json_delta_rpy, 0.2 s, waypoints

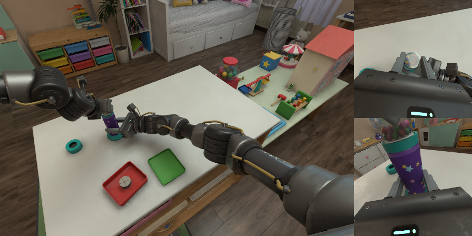R 679 173 844, 36 90 -24, 93 -37 0, 49. L 676 170 955, 69 -11 -71, -15 -99 0, 39. Camera 129 -15 1426, 67 -13 -73, -19 -98 0

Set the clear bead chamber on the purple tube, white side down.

{"right": {"position": {"x": 0.1, "y": -0.3, "z": 0.5}, "rotation": {"roll": 0.0, "pitch": 0.0, "yaw": -0.1}, "grip": 0.32}, "left": {"position": {"x": 0.2, "y": 0.2, "z": -5.8}, "grip": 0.32}}
